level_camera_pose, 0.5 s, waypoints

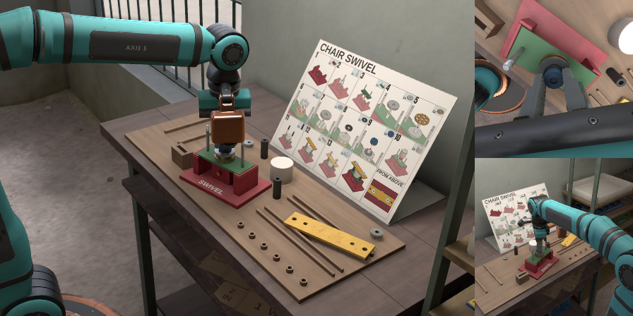R -25 634 1118, 0 100 0, 100 0 8, 24. Camera 757, 0 52 86, 100 0 0
R494659530500600500600500508024

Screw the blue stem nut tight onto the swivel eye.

R494659530500600500561500421018
